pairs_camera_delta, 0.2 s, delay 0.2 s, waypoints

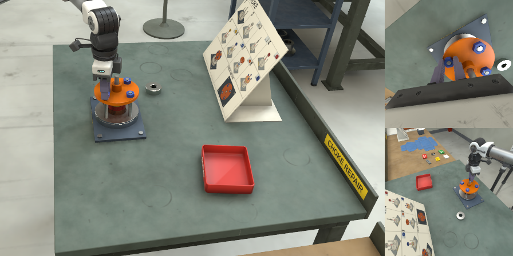R -248 -102 1325, -9 78 62, 2 -62 78, 21. Base. Camera 896, 10 -78 -62

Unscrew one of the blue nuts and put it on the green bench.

position x=+0 y=+0 z=+0 rotation rx=+5.0 ry=-42.8 rz=-33.9 grip=-20 | base forward=+0 left=+0 turn_left=+0.0
